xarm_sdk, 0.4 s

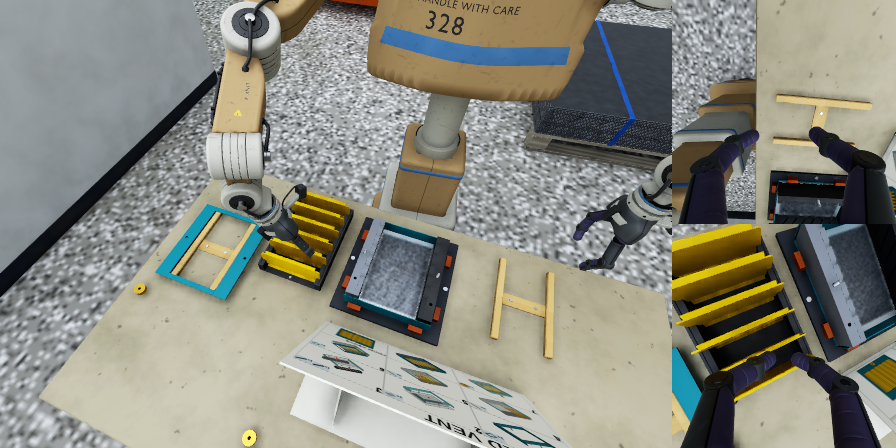R 449 -267 101, -15 31 -94, 55 82 18, 17, tips 0 -17 146, 0 16 147. L 342 309 143, 0 -9 -100, 100 1 0, 55, tips 0 36 146, 0 -36 147. Base. Camera 798 -99 740, -55 -14 -82, -24 97 -1
right.set_servo_cartesian([449.3, -266.7, 101.4, 169.1, -17.2, 149.2])
right.set_gripper_position(113)
right.move_thumb(0.0, -17.2, 146.0)
right.move_index(0.0, 16.2, 146.6)
left.set_servo_cartesian([341.9, 308.7, 143.0, 179.8, 4.9, 90.6])
left.set_gripper_position(374)
left.move_thumb(0.0, 36.1, 145.8)
left.move_index(0.0, -35.9, 146.9)
base.move(0.0, 0.0, 0.0)

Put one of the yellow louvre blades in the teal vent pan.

right.set_servo_cartesian([463.2, -284.9, 96.4, 174.5, -19.8, 113.8])
right.move_thumb(0.0, -17.3, 146.1)
right.move_index(0.0, 16.5, 146.7)
left.set_servo_cartesian([341.8, 308.5, 143.1, 179.8, 4.9, 90.6])
left.move_thumb(0.0, 36.6, 146.2)
left.move_index(0.0, -35.7, 146.9)
base.move(0.1, 0.2, 0.0)
